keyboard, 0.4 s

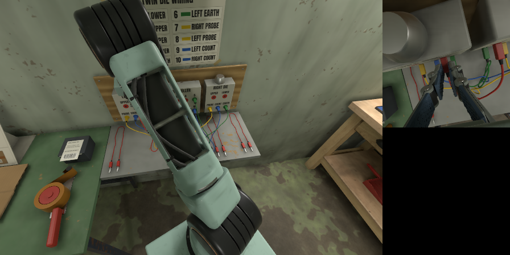R -261 534 625, -6 95 29, 99 2 16, 12. Camera 749, 0 74 67, 100 0 0

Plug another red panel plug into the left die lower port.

> s1 z11
